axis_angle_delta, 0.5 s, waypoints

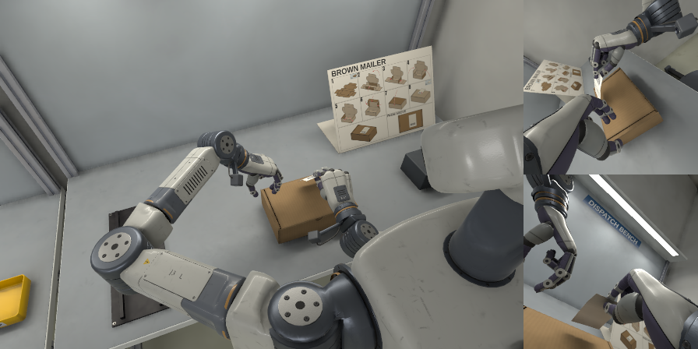R 486 -11 177, 86 -2 -51, 50 -8 86, 0, tips 16 43 123, 18 53 125, 6 45 63, -10 42 56, -22 42 51. L 516 137 148, 0 0 -100, 2 100 0, 37, tips 15 -21 125, 24 -73 125, 6 -72 125, -10 -41 66, -21 -39 60. Base. Camera -62 303 868, 65 -18 -74, -33 -94 -5

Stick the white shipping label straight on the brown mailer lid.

right position: -0.3 0.1 -3.0; rotation: 0.80 0.03 -0.60 5.3; thumb: 0.3 1.0 -0.4; index: 0.1 -1.3 -0.5; middle: 0.0 -0.1 0.0; ring: 0.0 0.0 0.0; little: 0.1 0.0 0.0
left position: 0.1 -2.4 -0.6; gripper: 3.6; thumb: 0.0 0.0 0.0; index: 0.0 0.0 0.0; middle: 0.0 0.0 0.1; ring: 0.0 0.0 0.0; little: 0.0 0.0 0.0
base: 0.0 0.0 0.0
